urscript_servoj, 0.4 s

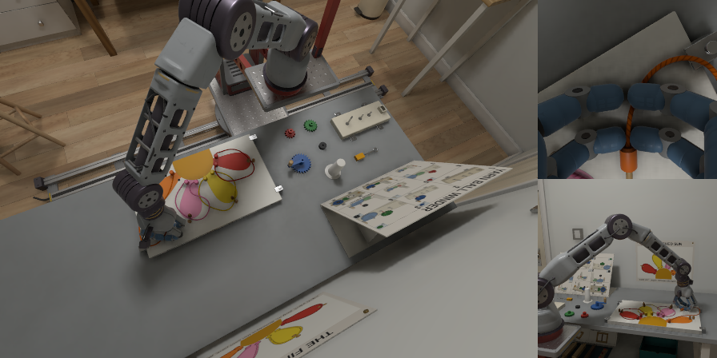R joints 59 49 80 12 39 51, 703 -598 23, 23 -12 -97, -48 -88 0, 2, tips 18 -10 131, 18 8 131, -18 9 130, -18 -9 130. Torso joints 341. Base. Camera 891 -418 790, -27 22 -94, 42 90 9
servoj([1.0287, 0.8504, 1.4019, 0.2128, 0.6754, 0.8885])
rq_move(251)
set_thumb([0.018, -0.010, 0.131])
set_index([0.018, 0.008, 0.131])
set_middle([-0.018, 0.009, 0.130])
set_ring([-0.018, -0.009, 0.130])
set_torso([0.341])
set_base([0.000, 0.000, 0.0000])

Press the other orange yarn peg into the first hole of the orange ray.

servoj([1.0289, 0.8509, 1.4031, 0.2148, 0.6728, 0.8866])
rq_move(255)
set_thumb([0.018, -0.005, 0.131])
set_index([0.018, 0.000, 0.131])
set_middle([-0.018, 0.002, 0.131])
set_ring([-0.018, -0.002, 0.131])
